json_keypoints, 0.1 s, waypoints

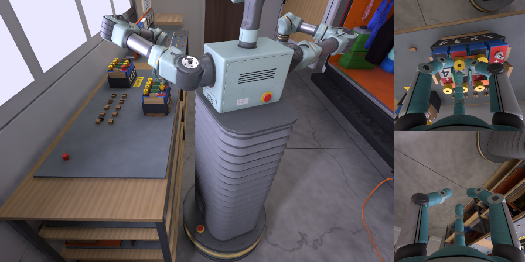R 328 -422 232, 0 0 -100, 33 94 0, 34, tips 0 -25 146, 22 12 147, -22 12 147. L 486 227 171, 0 1 -100, -100 -3 0, 26, tips 0 21 146, 18 -10 147, -18 -11 147. Base. Camera -640 439 729, 72 -27 -64, -35 -94 1
{"right": {"points": [328.4, -421.9, 351.7, 319.3, -447.4, 231.7, 337.1, -396.3, 231.7], "thumb": [0.0, -25.2, 146.4], "index": [21.8, 12.5, 146.8], "middle": [-21.5, 12.4, 146.9]}, "left": {"points": [485.2, 226.5, 291.2, 462.8, 226.5, 171.1, 508.3, 227.8, 171.2], "thumb": [0.0, 20.8, 146.2], "index": [18.3, -10.3, 147.0], "middle": [-17.6, -10.6, 146.6]}, "base": [0.0, 0.0, 0.000]}

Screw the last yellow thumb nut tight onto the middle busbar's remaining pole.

{"right": {"points": [328.7, -421.5, 351.4, 319.5, -447.8, 231.6, 337.7, -396.3, 231.3], "thumb": [0.0, -24.9, 146.4], "index": [22.2, 13.1, 146.8], "middle": [-22.2, 12.9, 147.0]}, "left": {"points": [485.4, 227.2, 290.8, 471.0, 209.4, 170.7, 500.5, 245.6, 170.9], "thumb": [0.0, 20.6, 146.5], "index": [19.4, -10.3, 147.0], "middle": [-17.8, -10.8, 146.7]}, "base": [0.0, -0.2, 0.000]}
